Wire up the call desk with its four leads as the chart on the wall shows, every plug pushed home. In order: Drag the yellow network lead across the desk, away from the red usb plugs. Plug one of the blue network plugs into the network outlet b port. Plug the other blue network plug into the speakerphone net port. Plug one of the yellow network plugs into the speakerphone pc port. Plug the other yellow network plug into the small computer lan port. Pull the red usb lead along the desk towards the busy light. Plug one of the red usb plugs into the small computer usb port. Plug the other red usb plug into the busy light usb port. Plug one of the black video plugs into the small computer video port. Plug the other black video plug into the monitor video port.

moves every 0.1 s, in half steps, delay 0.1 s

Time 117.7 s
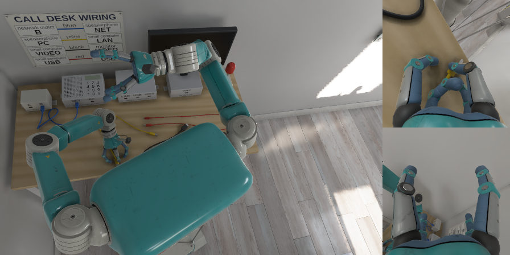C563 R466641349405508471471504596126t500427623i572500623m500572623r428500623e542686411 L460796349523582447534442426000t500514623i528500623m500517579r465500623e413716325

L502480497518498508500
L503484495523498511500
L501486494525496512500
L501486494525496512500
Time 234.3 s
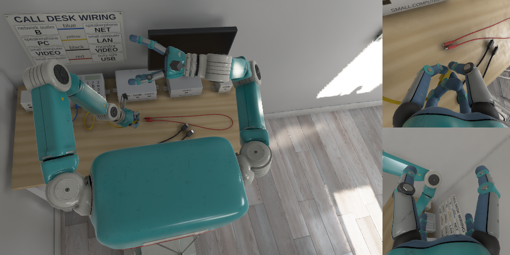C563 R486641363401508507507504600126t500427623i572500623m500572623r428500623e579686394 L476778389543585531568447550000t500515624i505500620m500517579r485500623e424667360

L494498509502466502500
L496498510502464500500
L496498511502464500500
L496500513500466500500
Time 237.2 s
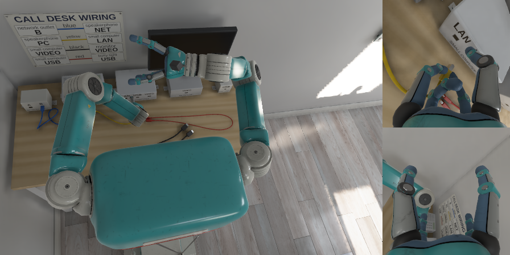C563 R486641363401508507507504600126t500427623i572500623m500572623r428500623e579686394 L473788410483578560480438575029t500560625i505500620m500517579r485500623e444686366

Lt500515494
Lt500512495
Lt500510494
Lt500509495
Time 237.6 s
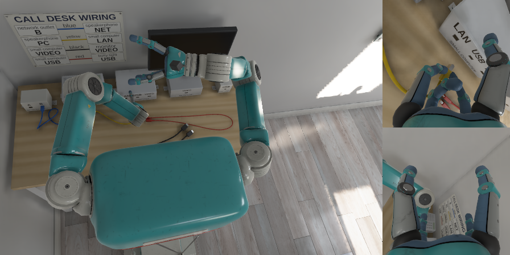C563 R486641363401508507507504600126t500427623i572500623m500572623r428500623e579686394 L473788410483578560480438575054t500584616i505500620m500517579r485500623e444686366

hold
hold
Rt500505500i497500499m500497499r503500499
Rt500512503i487500503m500487503r513500503
Rt500526505i474500505m500474505r526500505
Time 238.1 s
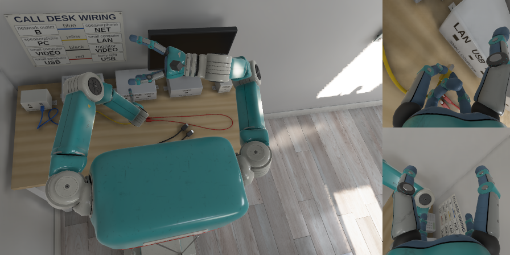C563 R486641363401508507507504600126t500428623i572500623m500572623r428500623e579686394 L473788410483578560480438575063t500593611i505500620m500517579r485500623e444686366

Rt500527504i474500504m500474504r526500504
Rt500522501i474500502m500474502r526500502
Rt500514498i474500498m500474498r526500498
Rt500511497i475500496m500475496r525500496
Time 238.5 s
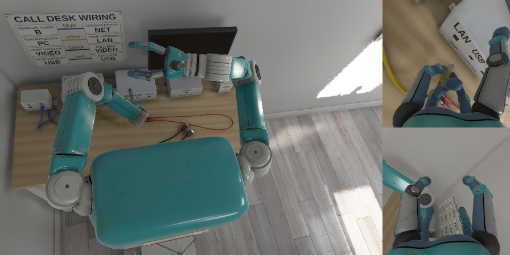C563 R486641363401508507507504600076t500456628i545500628m500545628r455500628e579686394 L473788410483578560480438575063t500593611i505500620m500517579r485500623e444686366

Rt500510496i480500496m500475494r520500496
Rm500476492
Rm500478489
Rm500479487
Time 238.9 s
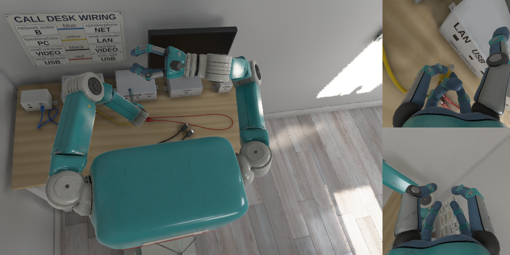C563 R486641363401508507507504600034t500469624i521500624m500517623r479500624e579686394 L473788410483578560480438575063t500593611i505500620m500517579r485500623e444686366

Rm500481486
Rm500483484
Rm500484483
R501496496m500488484
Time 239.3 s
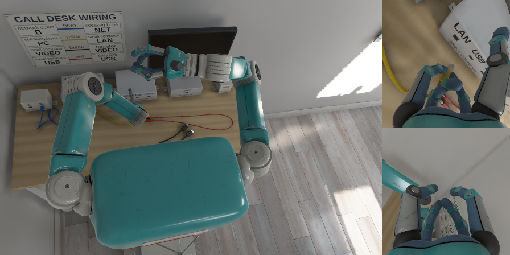C563 R486641363401508507507504600010t500470623i519500624m500494607r481500624e579686394 L473788410483578560480438575063t500593611i505500620m500517579r485500623e444686366

R501494496m500492486
Rm500496489
Rm500499491
Rm500500492
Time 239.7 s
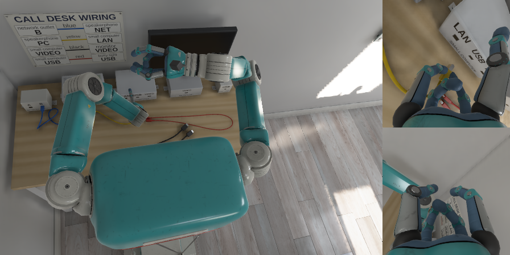C563 R486641363401508507507504600000t500470623i519500624m500482590r481500624e579686394 L473788410483578560480438575063t500593611i505500620m500517579r485500623e444686366

R501498496m500501492
Rm500501494
R500496500504500503500
R499492504509502506500
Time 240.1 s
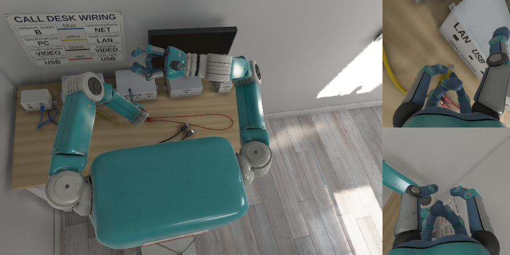C563 R486641363401508507507504600000t500470623i519500624m500482581r481500624e579686394 L473788410483578560480438575063t500593611i505500620m500517579r485500623e444686366

R496488510517504509500
R496482513522506512500e514498500
R497480516530506515500
R499476518538508517500
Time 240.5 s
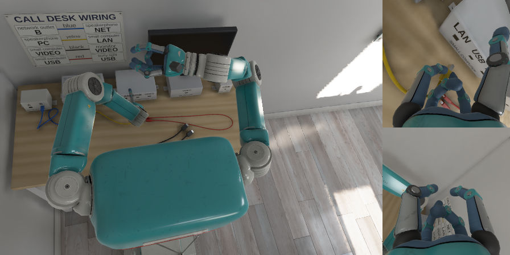C563 R485639365400501510510493599000t500470623i519500624m500483579r481500624e580686394 L473788410483578560480438575063t500593611i505500620m500517579r485500623e444686366

R499474518546510518500e516508501
R501474518554512519500e524506500
R504476515561514521500e523506498
R506476511567516522500e525508498
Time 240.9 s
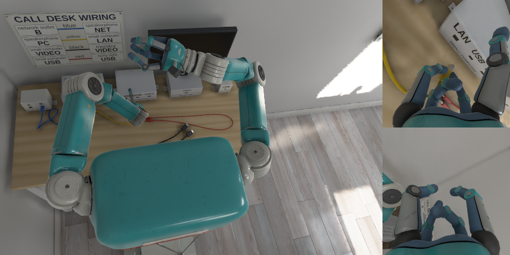C563 R485634370402483514519463591000t500470623i519500624m500483579r481500624e584687393 L473788410483578560480438575063t500593611i505500620m500517579r485500623e443686366

R508480503576518521500e527510498
R509488497582518518500e525510496
R510496489591520515500e529512497
R510508479595522514500e529514497
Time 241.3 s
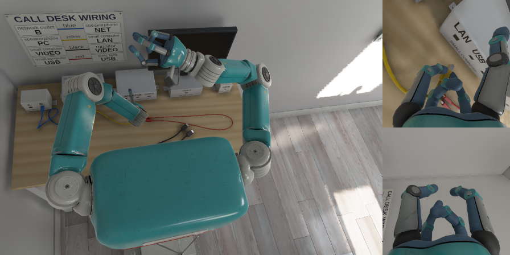C563 R487629371408462510537425554000t500470623i519500624m500483579r481500624e590689393 L473788410483578560480438575063t500593611i505500620m500517579r485500623e444686366

R507522471599522513500e527510494
R506536465606520510500e532508493
R505556460608518506500e534508492
R503576460611518504500e534510492
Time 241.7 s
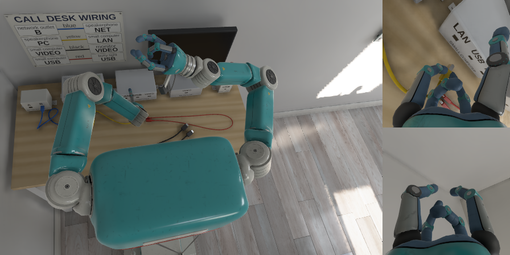C563 R488634365412453491548414483000t500470623i519500624m500483579r481500624e596691392 L473788410483578560480438575063t500593611i505500620m500517579r485500623e444686366

R501592460613514503500
R502612466614510499500
R504626474612508495500
R509638481611502492500e537502488
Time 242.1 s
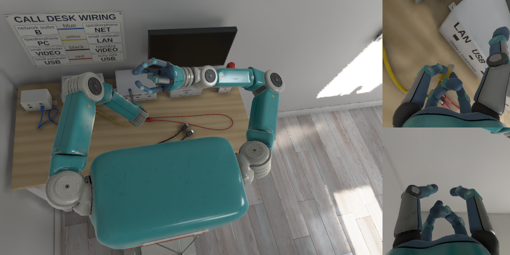C563 R489655357411471466544458420000t500470623i519500624m500483579r481500624e603693390 L473788410483578560480438575063t500593611i505500620m500517579r485500623e444686366

R515644492610496488500e530510489
R523650506606492485500 L500498498
R532650517598490482500
R538642525593486479500e531502487
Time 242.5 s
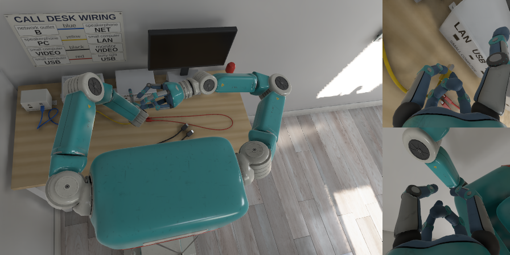C563 R492688355411511456545526414000t500470623i519500624m500483579r481500624e610695387 L473789409483578560480438576063t500593611i505500620m500517579r485500623e444686366

R545634532585482476500e526506488
R550626539579480475500e520502489
R556614542571480474500e520498489
R558596542563480474500e518498489
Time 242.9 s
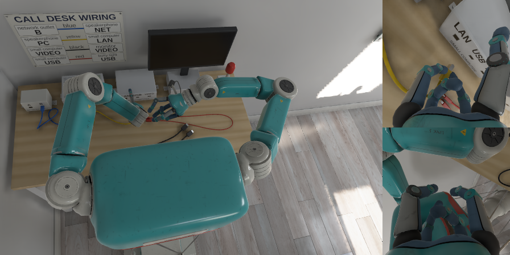C563 R502719362421551466562562452000t500470623i519500624m500483579r481500624e616696384 L473788410483578560480438576063t500593611i505500620m500517579r485500623e444686366

R556582540555480475500e516498490
R553570537547482475500e512500492
R549556535539484476500e513504492
R544544530532486479500
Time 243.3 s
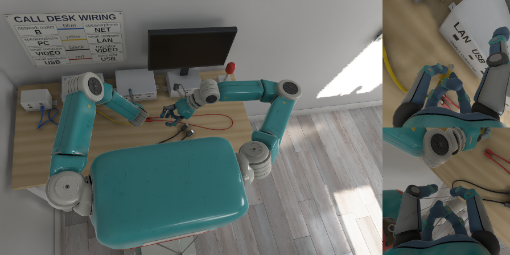C563 R515739372438576482578562490000t500470623i519500624m500483579r481500624e620696382 L473788410483578560480438575063t500593611i505500620m500517579r485500623e444686366

R535532522523490484500
R526522516516492489500
R514512511511494494500
R508504503
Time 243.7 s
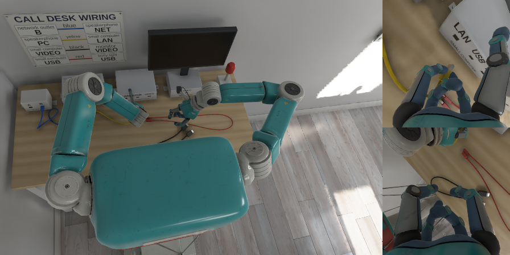C563 R523748378449586493585552508000t500470623i519500624m500483579r481500624e622696381 L473788410483578560480438575063t500593611i505500620m500517579r485500623e444686366

R502498498502500498500
hold
hold
Rt500501500
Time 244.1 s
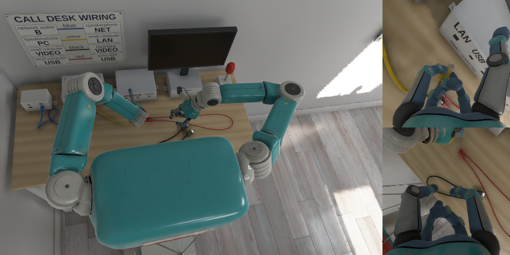C563 R524749378450587495586550510000t500470623i519500624m500483579r481500624e622696381 L473788410483578560480438575063t500593611i505500620m500517579r485500623e444686366

Rt500519501
Rt500526495
Rt500531487
Rt500532479
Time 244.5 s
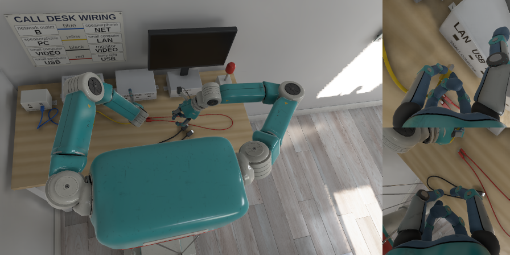C563 R524749378450587495586550510000t500489622i519500624m500483579r481500624e622696381 L473788410483578560480438575063t500593611i505500620m500517579r485500623e444686366

Rt500522483
hold
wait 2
Rt500507493
hold
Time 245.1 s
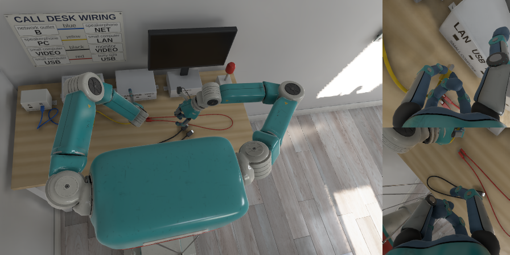C563 R524749378450587494586550510000t500510609i519500624m500484579r481500624e622696381 L473788410483578560480438575063t500593611i505500620m500517579r485500623e444686366

hold
hold
L502492488505508507500
L504486476508516513500e500498500
L507482471511520518500e492506501
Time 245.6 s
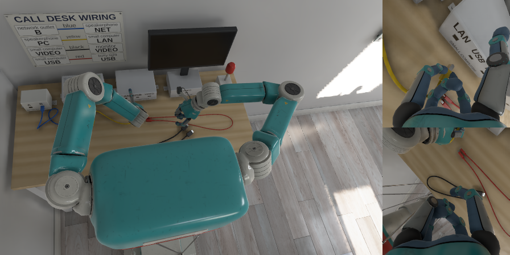C563 R524749378450587494586550510000t500512606i519500624m500485580r481500624e622696381 L473788409483577562483436575063t500593611i505500620m500517579r485500623e444685366

Rt500504496 L505480468513522518500e504502499
L506480466515524521500
L505480468515524521500
L506488466513524520500e512510500
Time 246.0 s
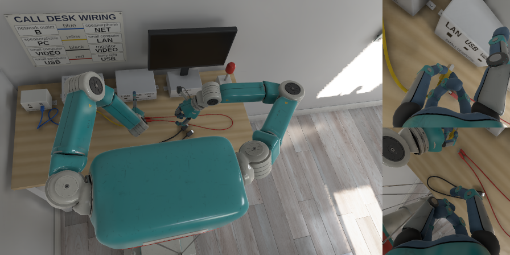C563 R524748378450587495586550510000t500512605i519500624m500485579r481500624e622695381 L474783403484568571504428570063t500593611i505500620m500517579r485500623e446685366

L505484472513524520500e502512500
L502488474513524520500e510512500
Rt500503498 L504488474515526521500e510514500
L504490476515526521500e498524500
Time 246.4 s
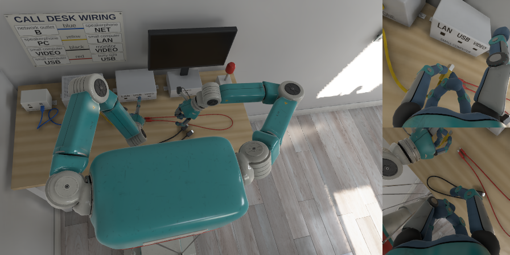C563 R524749378450587494586550510000t500513605i519500624m500485579r481500624e622696381 L475781397488559580528424559063t500593611i505500620m500517579r485500623e448687366

Rt500503497 L504492476513524520500e496526499
L501494480513524520500e494526499
L503494480515524521500e494526499
L503494480515524519500e494524499
